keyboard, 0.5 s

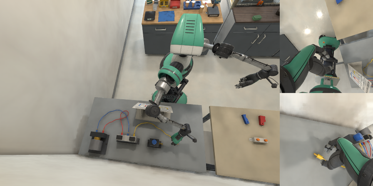R 187 1302 104, 0 100 0, -77 0 -64, 30, tips 15 24 124, 23 69 126, 6 69 125, -10 40 66, -21 39 60. L 676 1008 497, -91 41 -11, -38 -90 -20, 29, tips 15 -25 125, 24 -69 126, 7 -69 126, -10 -40 66, -21 -39 59. Base. Camera 1355, -10 90 42, 99 11 0

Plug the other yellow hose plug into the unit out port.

R> f31 w1 L> x1
